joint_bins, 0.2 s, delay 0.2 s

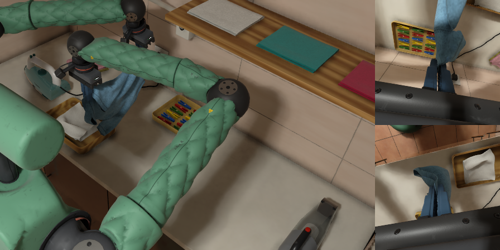R joints 107 2 -89 105 -75 87 -76, 526 280 363, 2 0 -100, 1 100 0, 4. L joints 105 53 -89 106 90 -91 52, 800 279 407, 25 0 -97, 1 100 0, 4. Torso joints 785. Base. Camera -229 -648 1340, 61 41 -68, 62 -78 8

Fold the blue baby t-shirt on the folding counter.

128 127 128 127 128 129 128 0 128 128 128 128 128 128 127 13 128 128 128 128
